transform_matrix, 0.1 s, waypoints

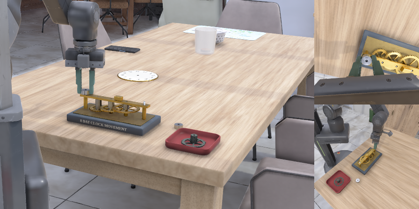R 405 -293 849, 0 0 -100, -32 -95 0, 25. Base. Camera -1093 -39 1301, 90 -29 -31, -29 -95 4
matrix: 0.947 -0.322 0.001 0.405 -0.322 -0.947 -0.001 -0.293 0.001 0.001 -1.000 0.849; gripper: 0.025
base: 0.000 0.000 0.000

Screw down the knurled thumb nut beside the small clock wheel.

matrix: 0.948 -0.318 0.002 0.405 -0.318 -0.948 -0.002 -0.294 0.003 0.001 -1.000 0.849; gripper: 0.033
